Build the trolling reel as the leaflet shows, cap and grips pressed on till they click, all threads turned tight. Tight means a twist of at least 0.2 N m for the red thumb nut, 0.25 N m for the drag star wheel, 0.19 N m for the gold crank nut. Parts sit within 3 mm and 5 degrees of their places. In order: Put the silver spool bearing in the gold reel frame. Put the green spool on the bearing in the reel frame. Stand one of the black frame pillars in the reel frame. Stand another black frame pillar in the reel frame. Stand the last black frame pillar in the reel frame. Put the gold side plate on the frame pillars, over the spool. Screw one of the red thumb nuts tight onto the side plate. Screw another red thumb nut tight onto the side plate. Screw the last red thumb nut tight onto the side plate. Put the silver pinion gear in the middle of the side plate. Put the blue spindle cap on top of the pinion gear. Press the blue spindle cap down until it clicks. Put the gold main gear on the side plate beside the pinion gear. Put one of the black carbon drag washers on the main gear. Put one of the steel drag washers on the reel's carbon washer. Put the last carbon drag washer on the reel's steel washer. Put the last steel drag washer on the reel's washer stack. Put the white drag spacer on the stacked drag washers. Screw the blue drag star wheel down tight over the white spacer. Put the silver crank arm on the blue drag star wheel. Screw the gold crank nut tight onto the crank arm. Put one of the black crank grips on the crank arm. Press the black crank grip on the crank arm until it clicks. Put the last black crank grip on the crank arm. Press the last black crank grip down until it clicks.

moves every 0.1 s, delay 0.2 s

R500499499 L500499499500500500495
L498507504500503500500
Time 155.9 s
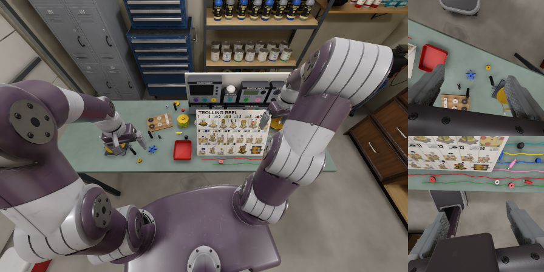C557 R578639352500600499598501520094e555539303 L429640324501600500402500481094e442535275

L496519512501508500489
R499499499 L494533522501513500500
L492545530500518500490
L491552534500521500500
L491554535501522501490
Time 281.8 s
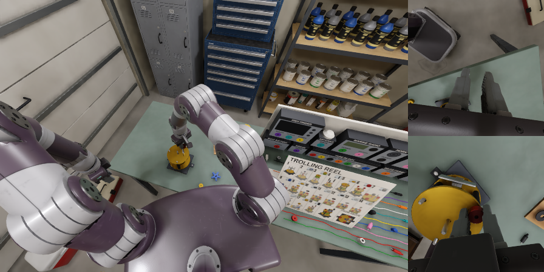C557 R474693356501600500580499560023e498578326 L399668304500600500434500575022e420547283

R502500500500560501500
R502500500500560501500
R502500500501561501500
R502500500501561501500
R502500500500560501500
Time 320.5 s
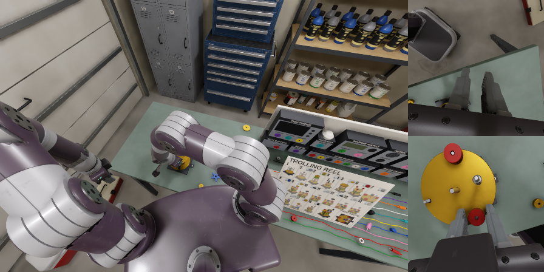C557 R467695334515595527588500452032e487578302 L399670304500600500434500575022e420548283

R500499499491500505500
R500499499488500507500
R500500499488500507500
R501500498488500506500
R500499498488496506500
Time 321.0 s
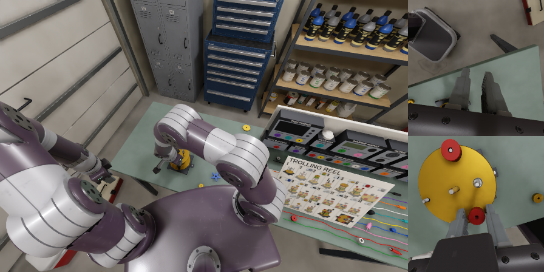C557 R467695334509598516588500452032e488576307 L399670304500600500434500575022e420548283

R500499499492476504500
R501499499498455501500
R501499499500445500500
R501499498500442500500
R501499499501442500500
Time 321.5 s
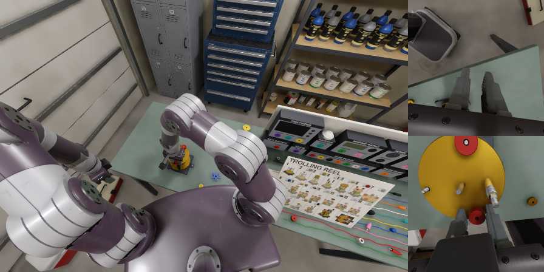C557 R466695333500600500599500484032e491575313 L399670304500600500434500575022e420548283

R502499500501443500500
R502499499501443499500
R501500499501443499500
R501500499500442499500
R501499499500442500500
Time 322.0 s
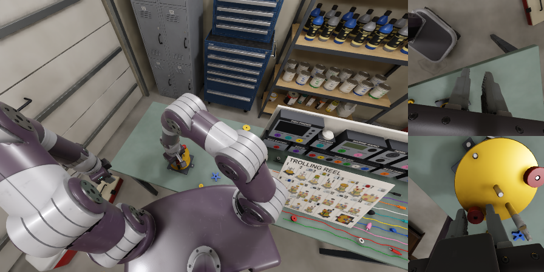C557 R466695333500600500562500578032e491575313 L399670304500600500434500575022e420548283

R501499499500443500500
R502499499501443500500
R502499499501443500500
R501499500501443500500
R501499500500443499500
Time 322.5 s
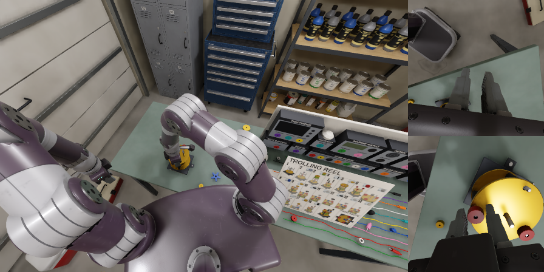C557 R466695333500600500451500587032e491575313 L399670304500600500434500575022e420548283

R502500499500443499500
R501500499501443500500
R501499499501443500500
R501498499500443500500
R501499499500446500500
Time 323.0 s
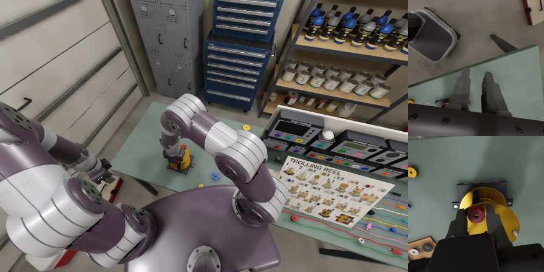C557 R466695333501600500401501510032e491575313 L399670304500600500434500575022e420548283

R501500500500466500500
hold
hold
hold
R501499499500500501483
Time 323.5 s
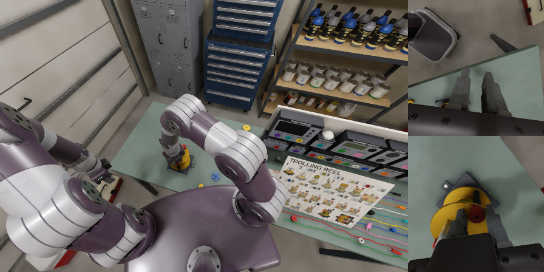C557 R466695333501600500419500441032e491575313 L399670304500600500434500575022e420548283

hold
hold
hold
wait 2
R502500500501500501500
hold
